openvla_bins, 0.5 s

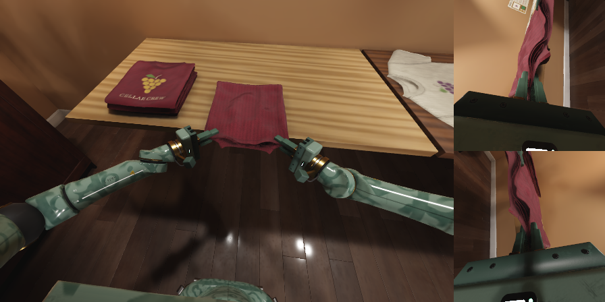R 166 -32 556, -64 -55 53, 2 -70 -71, 8. L -42 -57 578, 81 -42 41, -1 69 72, 8. Base. Head 6 53. Camera 436, 0 -60 -80

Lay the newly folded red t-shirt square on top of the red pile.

128 129 129 128 128 128 18 128 129 129 128 128 128 17 128 128 128 128 128
